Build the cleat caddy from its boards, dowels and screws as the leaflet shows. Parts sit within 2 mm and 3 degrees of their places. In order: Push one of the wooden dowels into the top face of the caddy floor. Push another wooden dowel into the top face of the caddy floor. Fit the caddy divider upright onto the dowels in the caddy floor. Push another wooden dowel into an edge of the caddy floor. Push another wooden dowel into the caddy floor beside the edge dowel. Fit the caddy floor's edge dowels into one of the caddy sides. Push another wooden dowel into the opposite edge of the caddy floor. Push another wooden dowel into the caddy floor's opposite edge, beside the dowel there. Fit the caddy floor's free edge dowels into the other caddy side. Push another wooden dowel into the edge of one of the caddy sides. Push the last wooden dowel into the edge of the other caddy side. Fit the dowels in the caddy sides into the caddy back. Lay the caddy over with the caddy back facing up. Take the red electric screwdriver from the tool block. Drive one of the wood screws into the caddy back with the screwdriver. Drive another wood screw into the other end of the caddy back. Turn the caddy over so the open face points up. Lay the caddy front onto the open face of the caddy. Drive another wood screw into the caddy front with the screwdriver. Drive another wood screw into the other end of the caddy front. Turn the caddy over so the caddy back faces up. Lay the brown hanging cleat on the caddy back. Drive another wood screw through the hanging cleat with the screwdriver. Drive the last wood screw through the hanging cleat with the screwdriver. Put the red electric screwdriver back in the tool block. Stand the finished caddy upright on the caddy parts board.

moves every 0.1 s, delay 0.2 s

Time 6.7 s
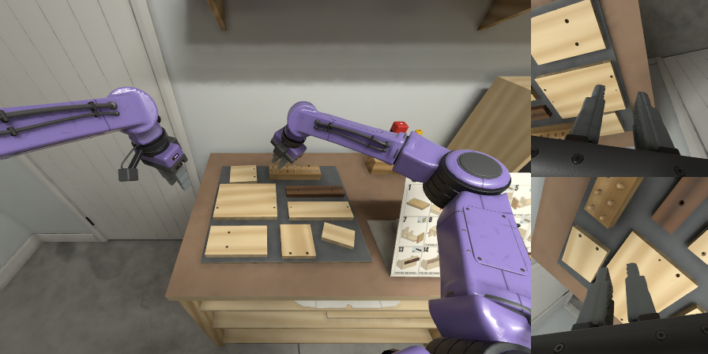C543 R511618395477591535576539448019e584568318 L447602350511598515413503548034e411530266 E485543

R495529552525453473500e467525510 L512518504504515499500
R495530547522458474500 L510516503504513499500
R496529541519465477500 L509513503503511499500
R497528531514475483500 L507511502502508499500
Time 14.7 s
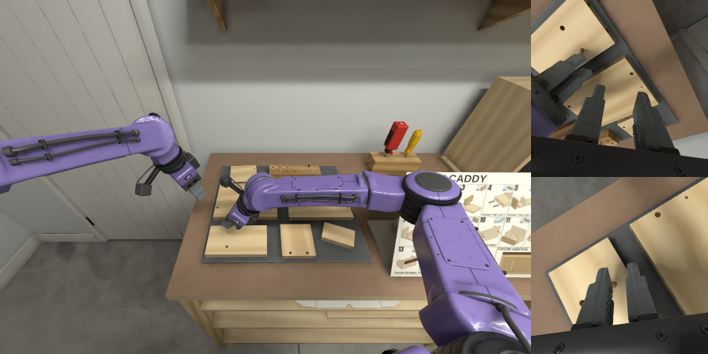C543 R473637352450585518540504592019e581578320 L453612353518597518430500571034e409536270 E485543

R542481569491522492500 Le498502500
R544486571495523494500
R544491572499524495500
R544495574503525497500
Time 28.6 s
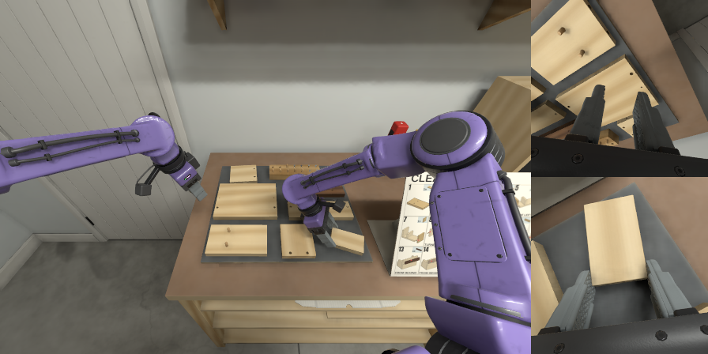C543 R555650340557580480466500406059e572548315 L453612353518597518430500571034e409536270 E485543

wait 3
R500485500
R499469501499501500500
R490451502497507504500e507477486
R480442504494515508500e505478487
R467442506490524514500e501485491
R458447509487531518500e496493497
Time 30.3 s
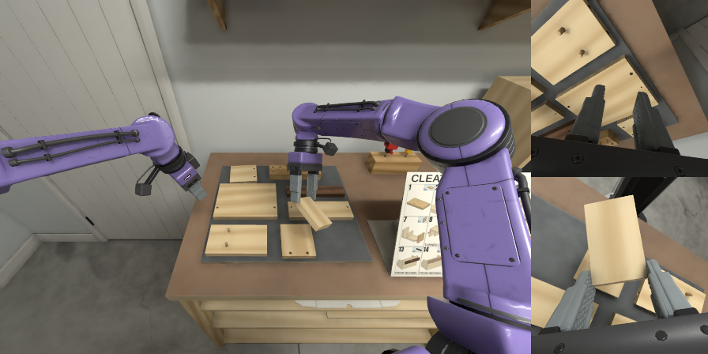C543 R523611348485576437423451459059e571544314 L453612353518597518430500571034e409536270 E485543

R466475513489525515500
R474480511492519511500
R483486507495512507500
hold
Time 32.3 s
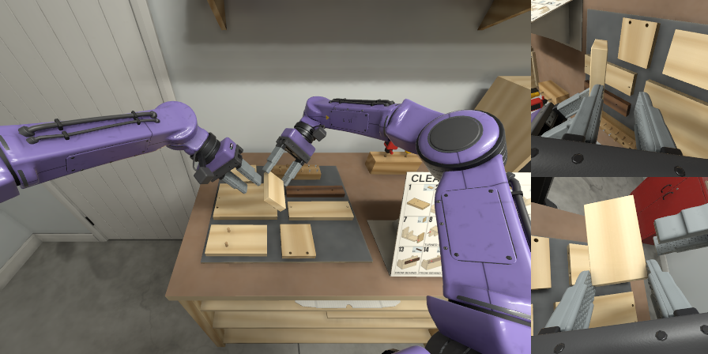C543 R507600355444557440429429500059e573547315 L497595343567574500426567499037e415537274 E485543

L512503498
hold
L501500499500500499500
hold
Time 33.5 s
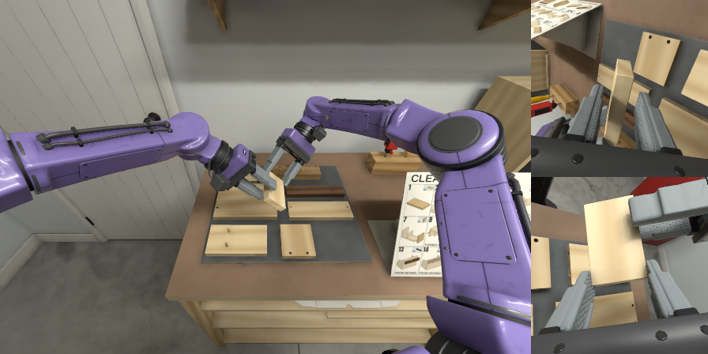C543 R507600355444557440429429500059e573547315 L503596340571571500430571501037e415538274 E485543

hold
L506506499
L511512499
L516517499
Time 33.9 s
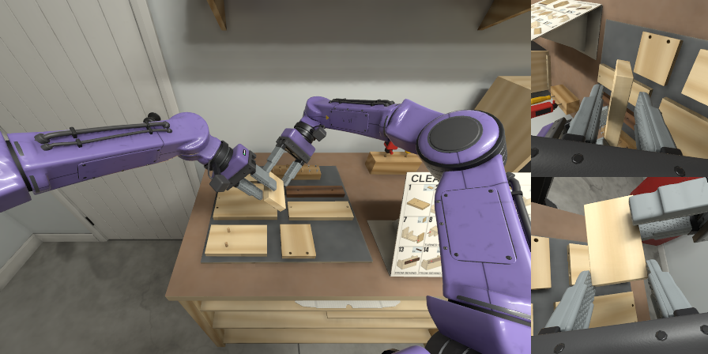C543 R507600355444557440429429500059e573547315 L503596339571570500430571501037e415538274 E485543

L517518500
L515515500
L511511500
L507506500
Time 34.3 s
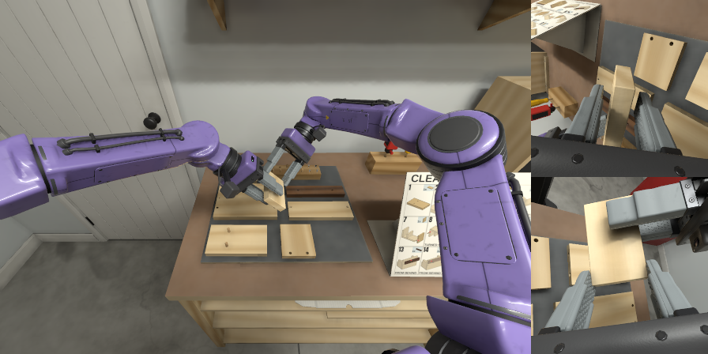C543 R507600355444557440429429500059e573547314 L508602339571571499429571501037e418540277 E485543

L503503500
hold
hold
hold
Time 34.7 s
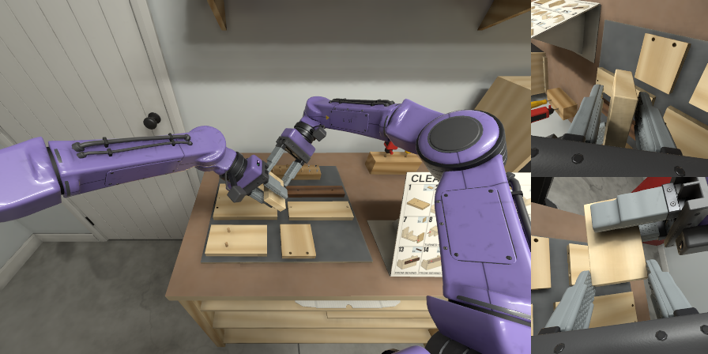C543 R507600355444557440429429500059e573547315 L510603339571571500429571501037e419541278 E485543

L500500499500500500463
hold
hold
hold
hold
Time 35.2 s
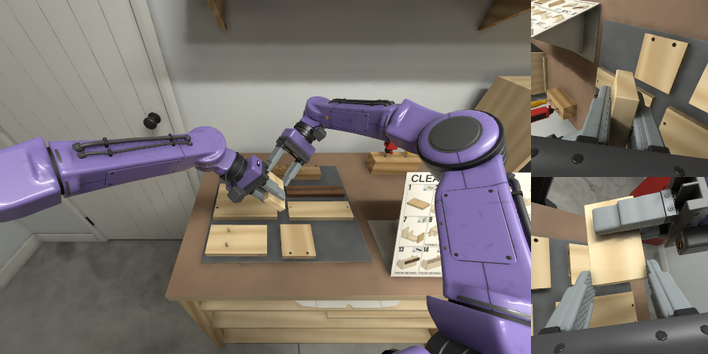C543 R507600355444557440429429500059e573547315 L510604339571570500430571501022e419541278 E485543

hold
R500500500500500500513
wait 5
R504495504
R512487513
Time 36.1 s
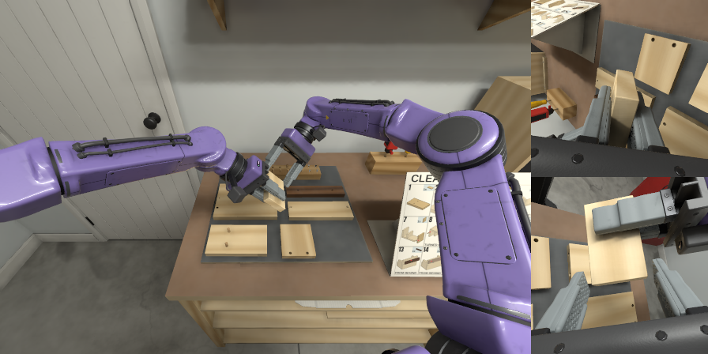C543 R507600355444557440429429500072e573547315 L510604339571571500429571501022e419541278 E485543

R521478522 L498501500502502500500
R529471527 L495503501506507502500
R529471514 L491506501512514503500
R523476489501498500500 L489508501517522505500
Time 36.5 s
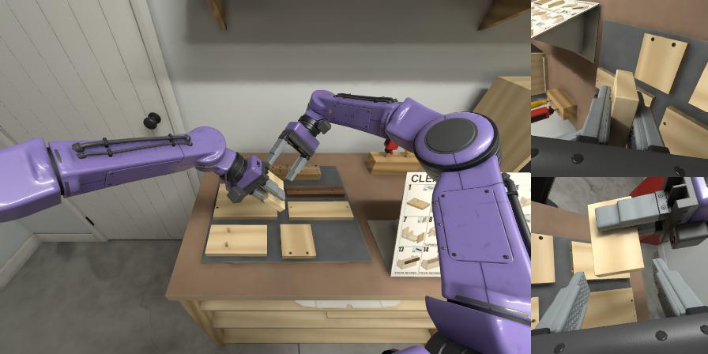C543 R512594360444557440429429500072e573549316 L509604339571571500429571503022e419541278 E485543

R516483461504492500500 L487509500521528507500
R511489440509481500500 L485510499523533508500
R506495430515470500500e528469471 L484510499525535508500
R502501428519462499500e519473474 L483511500525537508500
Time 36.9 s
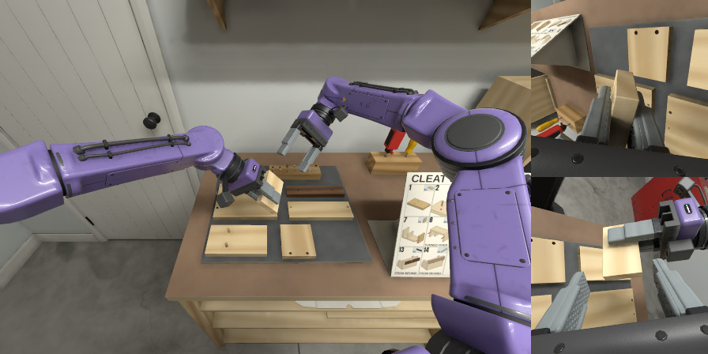C543 R519588350450560438430430489072e580543310 L505607339564576495432560542022e418543279 E485543

R498506432522457498500e510476478 L482511501524538508500
R495509439523455497500e501478482 L482512501524538508500
R492512446523454496500e493479486 L482512501523538508500
R490514451523455495500e488481489 L481512501522539508500
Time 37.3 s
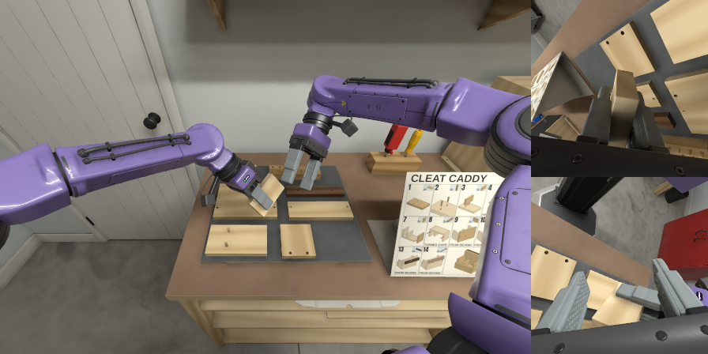C543 R518589331476574437441437449072e585535303 L500610340556582492450541576022e417547280 E485543

R486516456523455494500e483482492 L481512501521540508500
R484517461523456494500 L480513502520540508500
R481518466523456494500 L480513502520540507500
R479519470523456494500 L480514502519541508500
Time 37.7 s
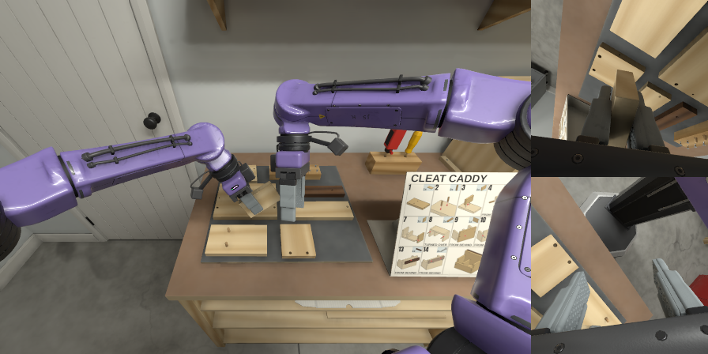C543 R514595315512590457477461411072e580529300 L493615340544589490492514599022e417550282 E485543

R476520473522456493500 L480513502518541508500e496511503
R474521477522456493500e458490499 L480514502517541508500
R472522482522456492500e455493499 L480514502515541508500
R470522486521456492500e453496499 L480515502514542508500
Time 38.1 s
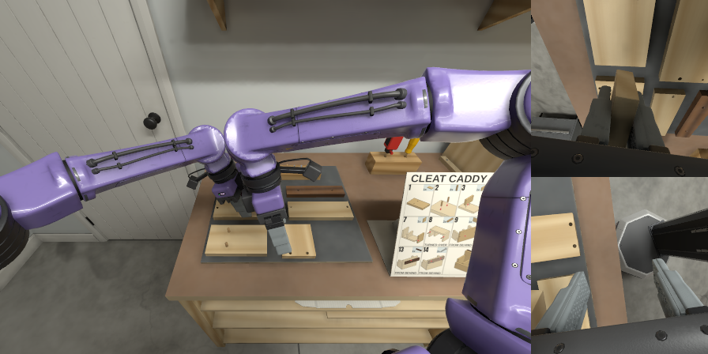C543 R506601307533594492521484404072e569524299 L487619341532594492536496593022e416553283 E485543

R468522491521456492500e450498498 L481515502513543509500
R466522495520456492500e450502498 L482515502513543509500
R465522500520455492500e451506499 L482515502512543509500
R464522505520455492500e455510501 L482516502511543510500
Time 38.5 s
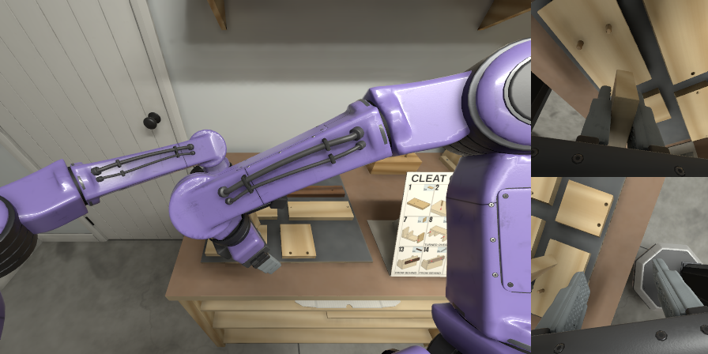C543 R497607305537589526559499419072e553523298 L482623342521597493571490570022e415557284 E485543

R462522511519454491500e460515504 L482517503509542510500
R459523518519454491500e465522510 L483517503508540510500
R458523525517456492500 L485518503506536509500
R460522532515461493500 L486520502505531508500
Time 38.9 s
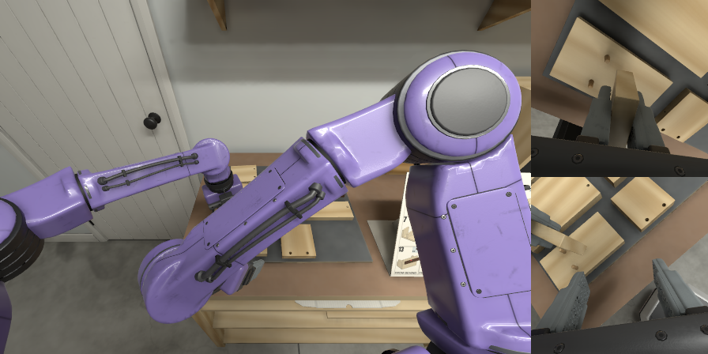C543 R486614307524577560591504459072e539527299 L476629343508600497595493529022e414560284 E485543

R466520534512469495500 L489522502503522506500
R474517534508479497500 L493523501502513504500
R482512527505488499500e500520515 L497518501
R491507518e502513511 L499512500
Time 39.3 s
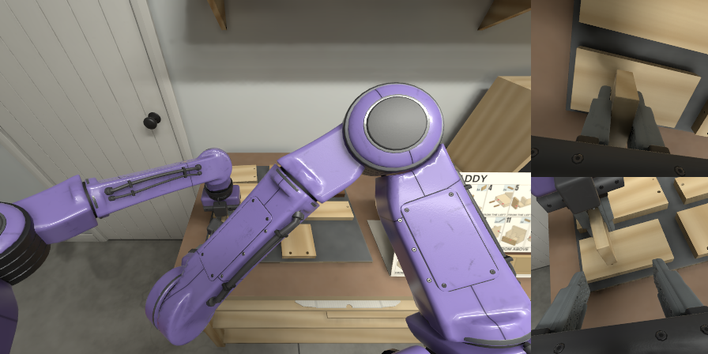C543 R473621318502566575600500497072e534536305 L472636343500600500600500500022e413563285 E485543

Re502507506 L500505499
hold
hold
hold
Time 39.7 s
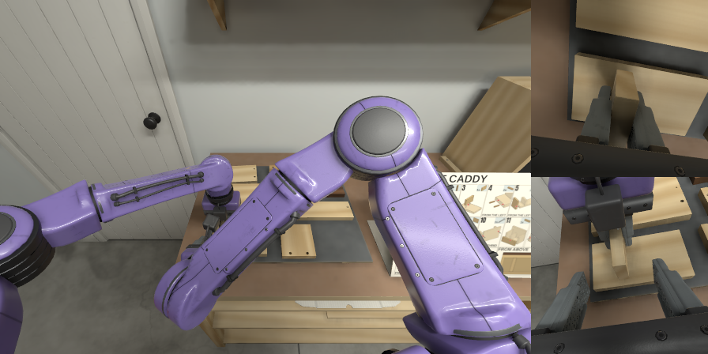C543 R472623322500564576600500500072e535539307 L472639343500600501600500499022e413565285 E485543

R500500501500500500460 L500501500
R500499501500501500460 L500504500499499500500
R500499501500501500460 L500506500
R500499500500501500468 L500507500
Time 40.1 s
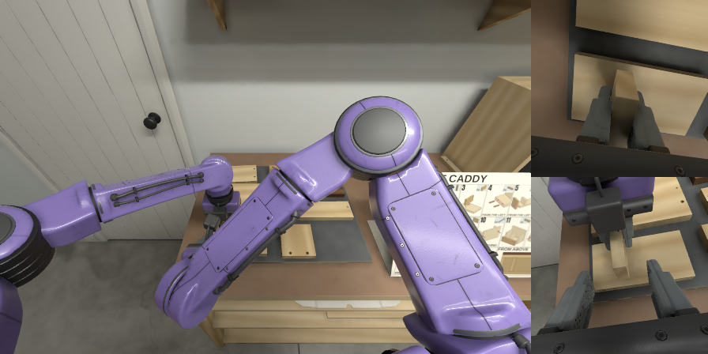C543 R472623322500565576600500500021e535539307 L472639343500600500600500499022e413565285 E485543

L500507500
R500500500 L500508500
L500507500
L500506499
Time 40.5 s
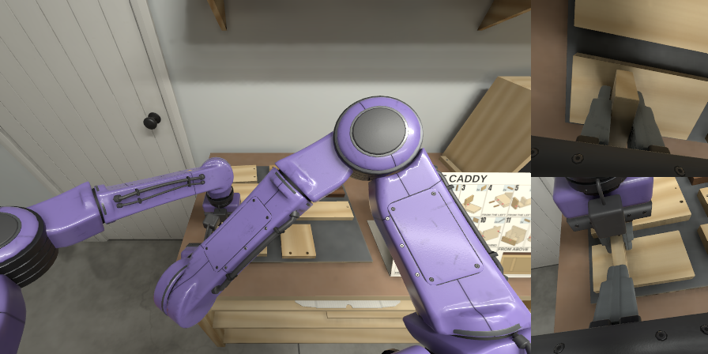C543 R472623322501565576600500499000e535539307 L472641343500600500600500500022e414566286 E485543

L500505500
hold
hold
R500501500 L500502500500500500510
R500503500500499500500 L500499500500500500508
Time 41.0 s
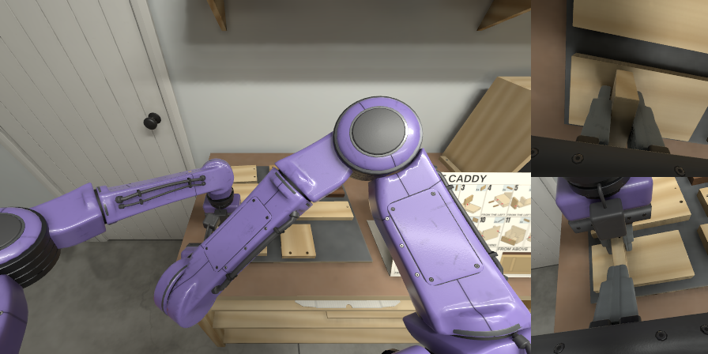C543 R472623322501564576600500499000e534539308 L472642343500600500600500500022e414567286 E485543

R500503501 L500492500
R500503503 L500483500
R500502508 L500474499e498488497
R501502513 L500469500e498489497
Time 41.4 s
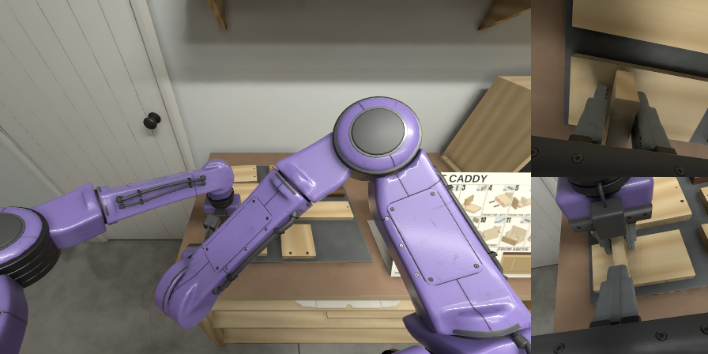C543 R472623322500564576600500500000e534539307 L472641343500600500600500500030e414565285 E485543

R500503519 L501469504
R500505522 L501473507500501500500
R500506522 L501483507
R501507519e506510508
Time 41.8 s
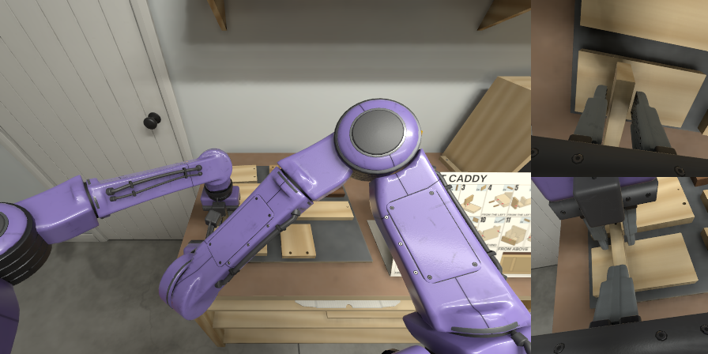C543 R472624326500564576600500500000e536541310 L472632344500600500600500500030e414562285 E485543

R501504513e504508506
R500503507e502505504 L500500500
Re500502501
hold
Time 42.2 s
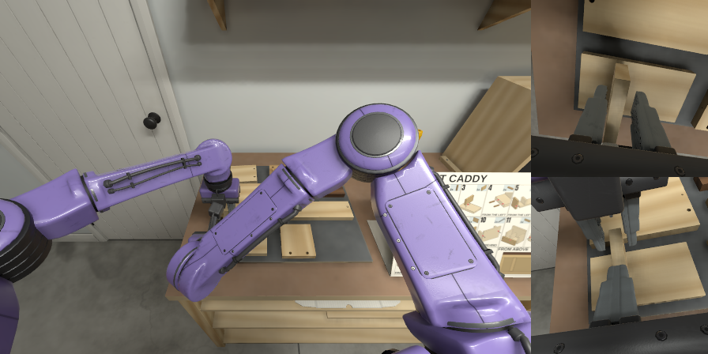C543 R472626332500564576600500500000e538544311 L472629345500600500600500499030e415561285 E485543

hold
hold
L500500500500500500470
hold
